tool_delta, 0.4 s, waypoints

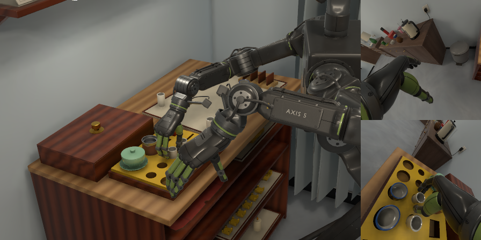R -80 893 1399, -1 100 -3, -67 -3 -74, 43, tips 15 17 125, 23 75 126, 7 74 125, -10 42 60, -22 40 55. L 1 653 892, 0 100 0, 98 0 21, 96, tips 15 12 123, 21 -106 124, 4 -106 125, -13 -107 122, -28 -104 102. Base. Camera 1750, -3 49 87, 100 6 0

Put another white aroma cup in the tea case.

R498488467500500499504t500499500i500503500m500503500r500500504l500499504 L500500500 B500500500
